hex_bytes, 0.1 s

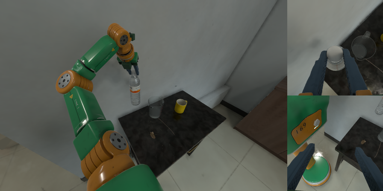R 226 192 -21, -70 62 35, 45 1 89, 80. L -53 230 479, 11 82 56, 98 0 -18, 30. Camera 1383, 0 63 78, 100 0 0

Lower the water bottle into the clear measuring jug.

8008008008008008000008938EC81A7927F58A0B95
